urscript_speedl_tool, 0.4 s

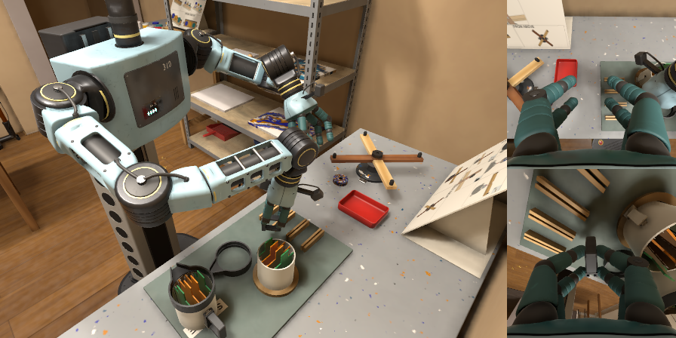R 39 568 543, -21 98 4, -17 0 -99, 10, tips 19 -14 129, 19 12 129, -19 15 130, -19 -15 131. L 155 423 664, 45 76 -46, -71 0 -70, 42, tips 19 29 131, 19 -29 131, -19 -29 131, -19 29 131. Base. Camera 663, -1 60 80, 100 2 0

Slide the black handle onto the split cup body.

speedl(in_tool([0.041, 0.034, -0.034, -0.16, -0.01, -0.69]), a=5) # right
rq_move(255) # right
set_thumb([0.000, 0.000, 0.000]) # right
set_index([0.000, 0.000, 0.000]) # right
set_middle([0.000, 0.000, 0.000]) # right
set_ring([0.000, 0.000, 0.000]) # right
speedl(in_tool([0.001, 0.000, 0.000, 0.00, 0.00, 0.00]), a=5) # left
rq_move(159) # left
set_thumb([0.000, 0.000, 0.000]) # left
set_index([0.000, 0.000, 0.000]) # left
set_middle([0.000, 0.000, 0.000]) # left
set_ring([0.000, 0.000, 0.000]) # left
set_base([0.000, 0.000, 0.000])
